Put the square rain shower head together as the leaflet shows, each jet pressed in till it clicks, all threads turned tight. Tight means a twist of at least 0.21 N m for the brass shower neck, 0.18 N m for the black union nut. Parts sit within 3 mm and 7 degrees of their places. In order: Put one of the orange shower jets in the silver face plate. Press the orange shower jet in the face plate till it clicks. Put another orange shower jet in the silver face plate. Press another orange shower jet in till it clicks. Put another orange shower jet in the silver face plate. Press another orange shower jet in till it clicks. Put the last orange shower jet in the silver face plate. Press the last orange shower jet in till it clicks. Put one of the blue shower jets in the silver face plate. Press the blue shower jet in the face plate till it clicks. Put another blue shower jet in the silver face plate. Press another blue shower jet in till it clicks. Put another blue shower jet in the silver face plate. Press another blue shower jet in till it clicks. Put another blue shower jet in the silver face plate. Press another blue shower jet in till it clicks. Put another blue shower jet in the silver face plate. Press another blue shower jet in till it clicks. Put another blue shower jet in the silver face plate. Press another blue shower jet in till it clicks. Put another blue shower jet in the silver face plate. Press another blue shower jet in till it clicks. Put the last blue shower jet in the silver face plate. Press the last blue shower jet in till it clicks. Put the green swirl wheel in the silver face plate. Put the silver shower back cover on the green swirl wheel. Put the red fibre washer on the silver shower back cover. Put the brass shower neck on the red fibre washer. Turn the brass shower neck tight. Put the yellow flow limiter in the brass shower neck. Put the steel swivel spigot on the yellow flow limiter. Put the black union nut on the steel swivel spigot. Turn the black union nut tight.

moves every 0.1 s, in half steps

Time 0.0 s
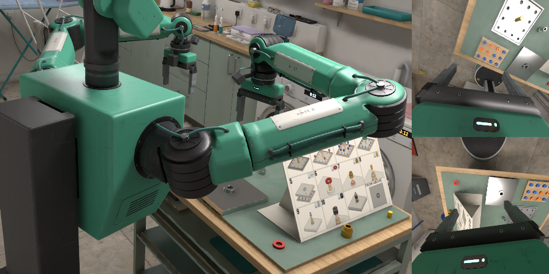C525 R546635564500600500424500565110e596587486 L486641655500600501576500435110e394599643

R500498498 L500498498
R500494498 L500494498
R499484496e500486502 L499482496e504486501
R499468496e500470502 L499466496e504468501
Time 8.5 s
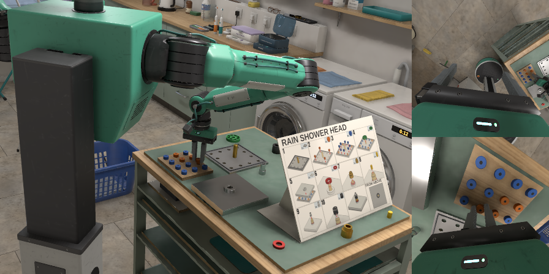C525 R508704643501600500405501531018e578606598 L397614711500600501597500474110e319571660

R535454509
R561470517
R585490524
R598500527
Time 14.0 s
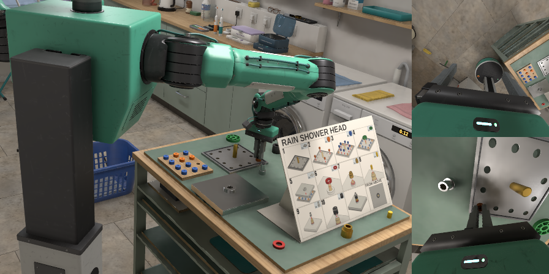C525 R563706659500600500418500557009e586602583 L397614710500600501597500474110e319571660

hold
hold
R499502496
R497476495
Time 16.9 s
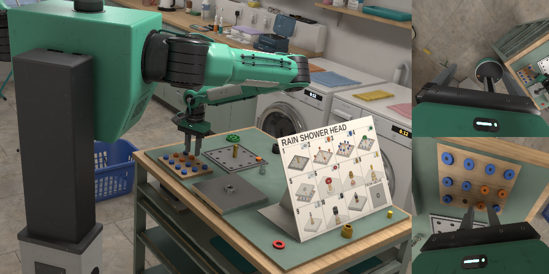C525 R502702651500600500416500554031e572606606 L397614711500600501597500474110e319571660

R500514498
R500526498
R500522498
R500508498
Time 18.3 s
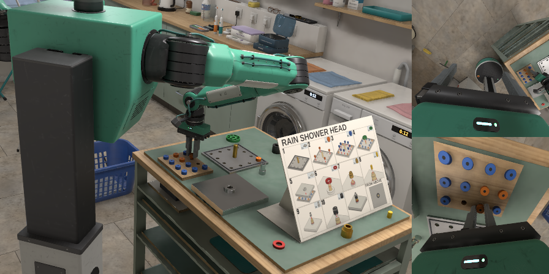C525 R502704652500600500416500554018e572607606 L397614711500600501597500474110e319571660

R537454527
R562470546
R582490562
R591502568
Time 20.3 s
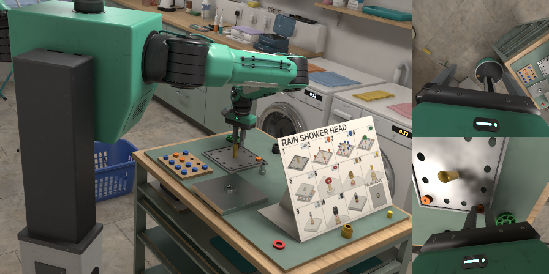C525 R546706685500600499420501560018e571607607 L398614711500600501597500474110e319571660

R500506498502538500500
R500506498500538500500
R500502498500524500500
R500498498
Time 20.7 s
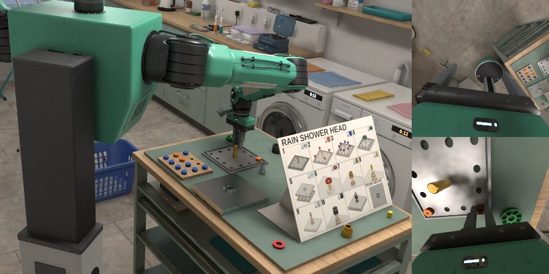C525 R545707685501600500435501576018e571608607 L398614711500600501597500474110e319571660

hold
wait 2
R500498498500500502510
R500498498500500502509
R500498498500500500500
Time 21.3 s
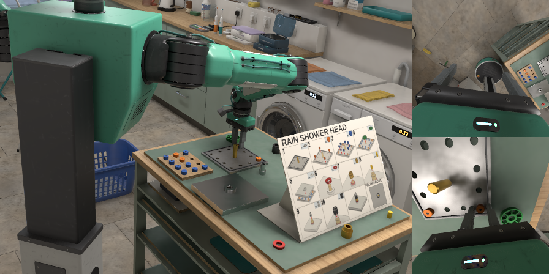C525 R545707685500600500435500576028e571608606 L398614711500600501597500474110e319571660

hold
R500496498
R500484498
R499474496
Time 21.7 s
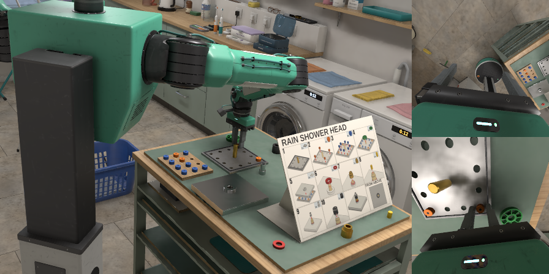C525 R545706685500600500435500576027e572607606 L398614711500600501597500474110e319571660

hold
R499498496
hold
R500500500500500500482
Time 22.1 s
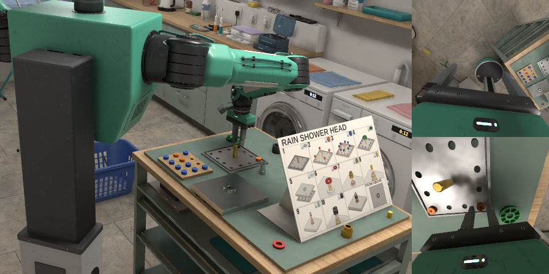C525 R545704685500600500435500576027e572606606 L398614711500600501597500474110e319571660

hold
hold
R499498496
R499504496
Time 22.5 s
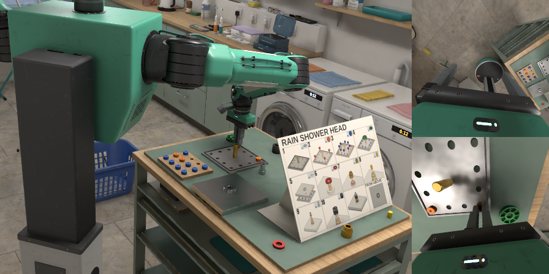C525 R545704685500600500435500576009e572606606 L398614711500600501597500474110e319571660

R500514498
R500520498
R500524498
R502526498
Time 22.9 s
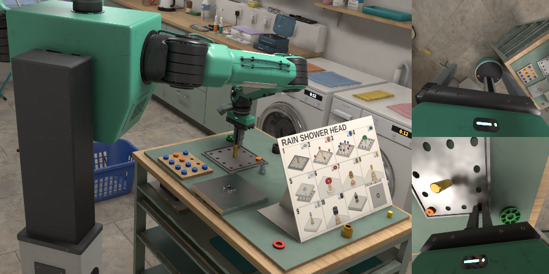C525 R545706685500600500435500576009e571607606 L397614710500600501597500474110e319571660

hold
hold
hold
hold
R502502498
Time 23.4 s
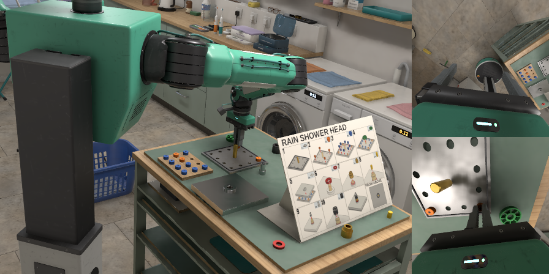C525 R545706685500600500435500576009e571608607 L397614710500600501597500474110e320572660

R497478495
R480456482
R457444463
R433460441500498500500e513476487
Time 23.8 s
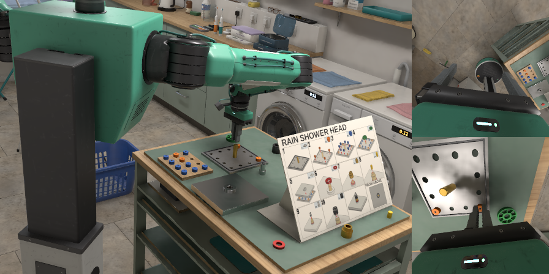C525 R541699682500600500435500576009e574603604 L398614712500600500597500474110e319572660

R419484432500498500522e505488495
R413498432e500498500
R413500434e497500505
R413498434500498500500
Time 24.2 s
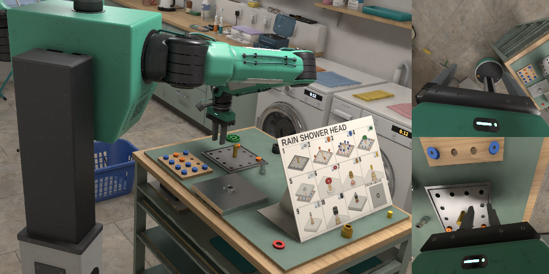C525 R523697668501600500434500575031e576601602 L397614711500600501597500474110e319571660

R411498432
R410498428
R412498428
R417502433498498500500
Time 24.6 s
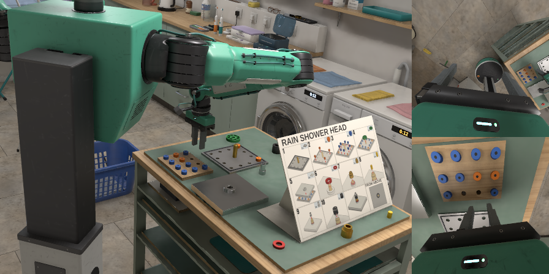C525 R505697654501600501434500575031e574603605 L397614711500600501597500474110e319571660

R425510441
R450524460
R477530481
R492522492
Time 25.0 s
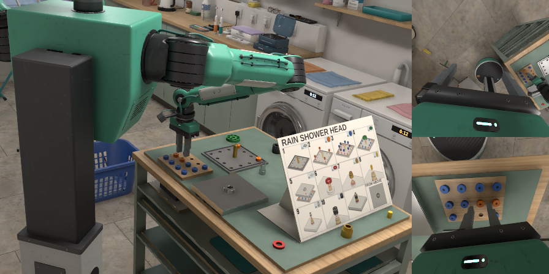C525 R494700646501600500433501574031e570608608 L397614711500600501597500474110e319571660

R499508496
hold
hold
R502514498
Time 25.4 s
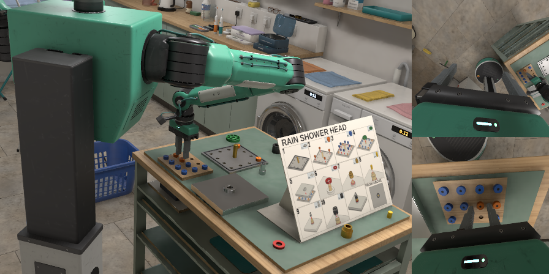C525 R493702645501600500433501574031e569609608 L397614711500600501597500474110e319571660

R502526498
R500522498
R500510498
hold
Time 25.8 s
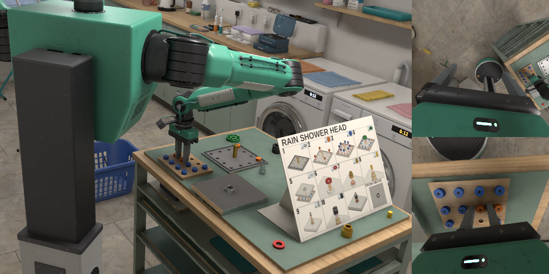C525 R493707646501600500433501574031e568611609 L397614711500600501597500474110e319571660

hold
R502498498500500500469
hold
hold
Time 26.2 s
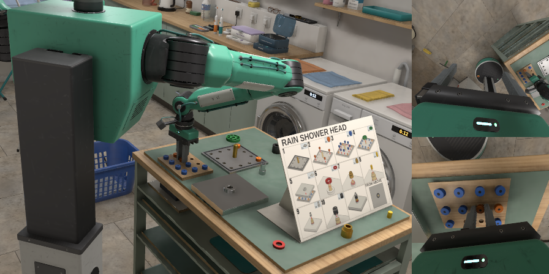C525 R493707645501600500433501574018e568611608 L397614711500600501597500474110e319571660

hold
R500496498e499494504
R500484498e501488504
R502470498e506480501
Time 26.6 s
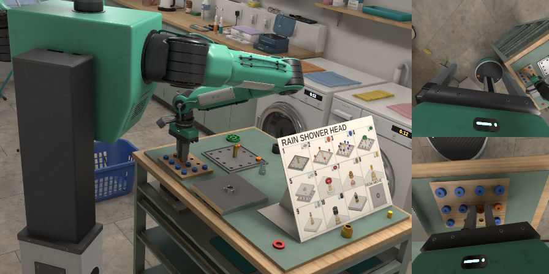C525 R493706645500600500433501574018e569610609 L397614711500600501597500474110e319571660

R516458496
R534454494
R562470492
R588490488
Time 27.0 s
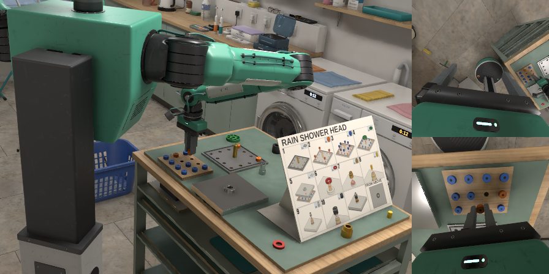C525 R503698645501600500433501574018e574604604 L397614711500600501597500474110e319571660

R600502488
R600502490
R598502490e537482436
R596504491e532478442
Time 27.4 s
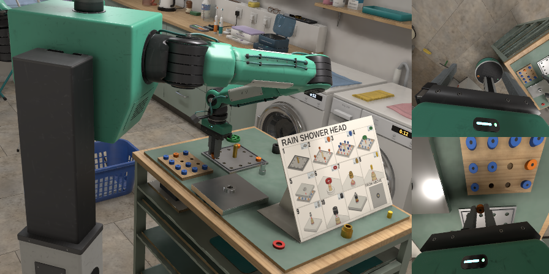C525 R524698643500600500433500574018e584601589 L398614711500600501597500474110e319571660

R588510490
R576516491
R550524493
R522528497
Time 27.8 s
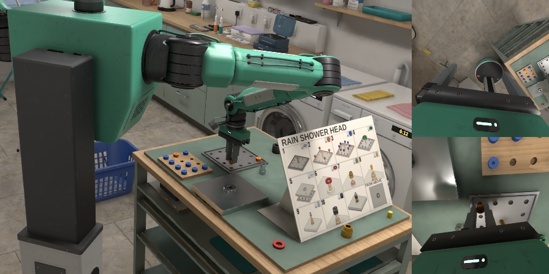C525 R538703641500600499433501574018e588599579 L398614711500600501597500474110e319571660

R504518499
hold
hold
hold
